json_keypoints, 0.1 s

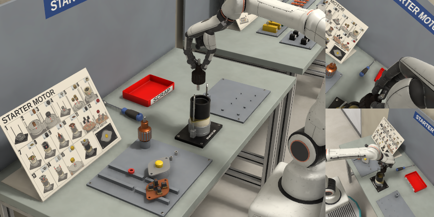R 519 -97 291, 0 0 -100, 100 0 0, 15, tips 21 48 176, 34 84 178, 8 85 178, -14 61 79, -31 60 72. Base. Camera -232 1410 1109, 44 -74 -51, -86 -52 0
{"arm": {"points": [518.4, -97.0, 411.3, 501.1, -97.4, 291.2, 536.3, -97.5, 291.3], "thumb": [21.4, 48.4, 176.3], "index": [34.3, 84.4, 178.2], "middle": [8.3, 85.3, 177.8], "ring": [-14.1, 60.9, 79.1], "little": [-31.4, 59.6, 71.9]}, "base": [0.0, 0.0, 0.000]}

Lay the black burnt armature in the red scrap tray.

{"arm": {"points": [559.3, -120.8, 424.8, 548.9, -121.0, 304.8, 569.3, -121.0, 304.8], "thumb": [24.6, 76.0, 166.2], "index": [31.2, 69.0, 172.7], "middle": [8.2, 72.8, 171.3], "ring": [-14.3, 61.3, 78.7], "little": [-30.8, 59.6, 71.9]}, "base": [0.1, 0.0, 0.000]}
